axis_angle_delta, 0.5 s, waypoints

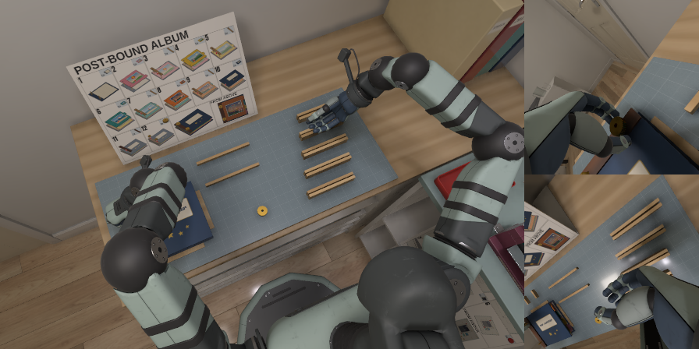R 508 -173 188, -2 96 -28, 16 -28 -95, 17, tips 13 24 104, 17 54 105, 3 54 105, -11 55 102. L 505 327 63, 0 0 -100, -9 -100 0, 29, tips 13 -19 104, 20 -61 105, 5 -60 105, -8 -34 56. Base. Camera 154 119 952, 33 -15 -93, -40 -92 1

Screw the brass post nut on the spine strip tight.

right position: 0.0 0.0 0.0; rotation: -0.58 0.81 0.07 0.6; gripper: 1.7; thumb: 0.0 0.0 0.0; index: 0.1 0.1 0.0; middle: 0.0 0.0 0.0; ring: -0.1 0.0 0.1
left position: 0.1 0.2 0.0; rotation: -0.05 0.08 -1.00 0.3; gripper: 2.4; thumb: -0.1 -0.4 0.0; index: 0.0 0.3 0.0; middle: 0.0 0.4 0.0; ring: 0.0 0.0 0.0
base: 0.0 0.0 0.0
